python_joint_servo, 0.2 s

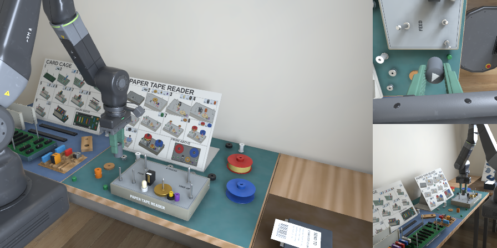R joints 7 39 113 0 28 77, 404 -107 890, -1 0 -100, -100 -9 1, 28. Torso joints 510. Base. Camera -280 -650 1389, 82 37 -43, 42 -91 4
arm.servo_j([0.121, 0.681, 1.977, 0.006, 0.489, 1.352])
arm.gripper.move(0.028)
torso.move(0.510)
base.move(0.000, 0.000, 0.000)

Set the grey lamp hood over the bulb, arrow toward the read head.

arm.servo_j([0.220, 0.686, 1.977, -0.002, 0.477, 1.657])
arm.gripper.move(0.000)
